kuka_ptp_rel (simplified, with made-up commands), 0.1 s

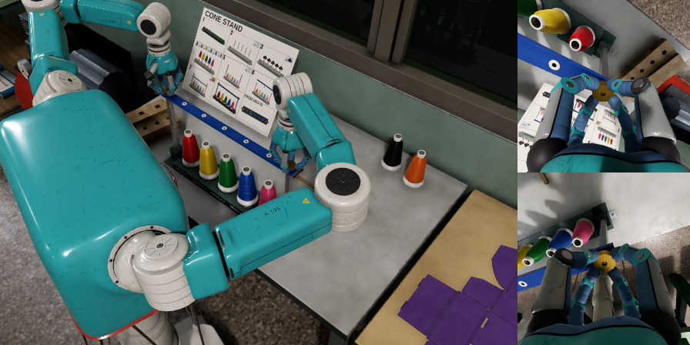R joints 91 32 -71 91 -85 93 38, 444 -51 270, 0 -1 -100, -78 -63 1, 22, tips 0 -18 122, 20 0 123, 0 17 122, -15 0 122. L joints 57 97 -49 130 -78 86 -131, 326 377 270, 0 -1 -100, -100 0 0, 20, tips 0 15 122, 16 0 122, 0 -19 122, -17 0 122. Torso joints 503. Base. Camera -66 -719 1116, 37 58 -72, 84 -54 -1

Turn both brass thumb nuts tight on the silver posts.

R: PTP_REL {A1 0.23, A2 0.17, A3 -0.34, A4 0.18, A5 0.07, A6 -0.25, A7 10.05}
R: GRIP(4.8)
R: SET_thumb({thumb_x 0.0, thumb_y 2.2, thumb_z -1.4})
R: SET_index({index_x -3.3, index_y 0.0, index_z -2.7})
R: SET_middle({middle_x 0.0, middle_y -2.4, middle_z -2.1})
R: SET_ring({ring_x 2.7, ring_y 0.0, ring_z -2.1})
L: PTP_REL {A1 0.04, A2 -0.07, A3 0.01, A4 0.01, A5 -0.01, A6 0.06, A7 0.08}
L: GRIP(5.0)
